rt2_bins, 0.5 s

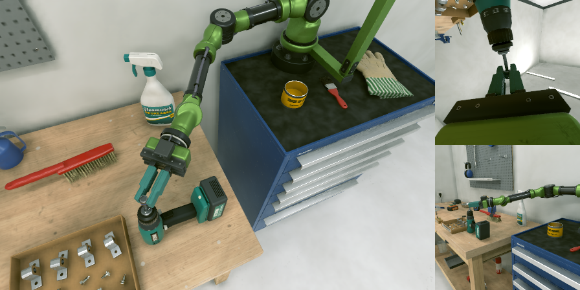R 651 402 206, 67 74 -9, -74 67 -7, 15. Camera 604 630 668, -24 -52 -82, -92 40 2

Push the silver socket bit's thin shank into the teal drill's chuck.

0 129 128 132 128 127 128 184
